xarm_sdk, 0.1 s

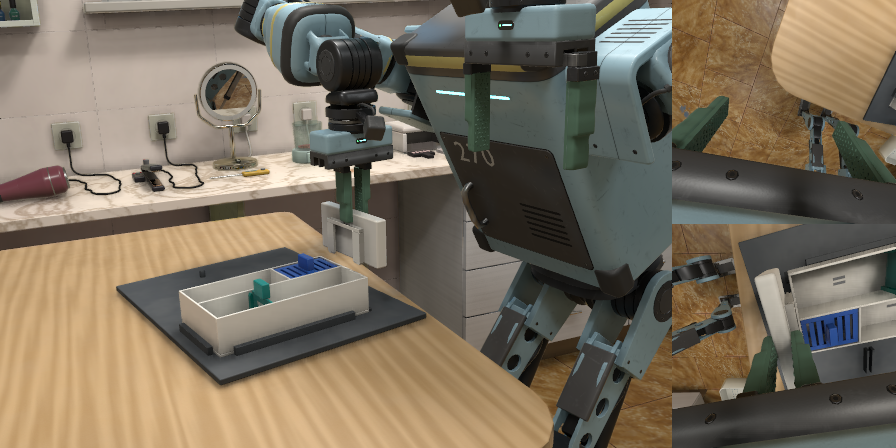R 400 20 981, 0 -1 -100, 100 5 0, 16. L 452 405 1133, 0 0 -100, 0 -100 0, 110. Base. Camera 926 882 1252, -48 -83 -27, -86 51 -4
right.set_servo_cartesian([400.2, 19.9, 980.9, 179.9, 0.4, 92.7])
right.set_gripper_position(125)
left.set_servo_cartesian([452.5, 405.2, 1133.4, -180.0, 0.0, 0.0])
left.set_gripper_position(850)
base.move(0.0, 0.0, 0.0)

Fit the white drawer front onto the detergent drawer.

right.set_servo_cartesian([400.2, 19.9, 976.9, 179.9, 0.4, 92.7])
right.set_gripper_position(2)
left.set_servo_cartesian([452.4, 405.4, 1133.3, -180.0, 0.0, 0.0])
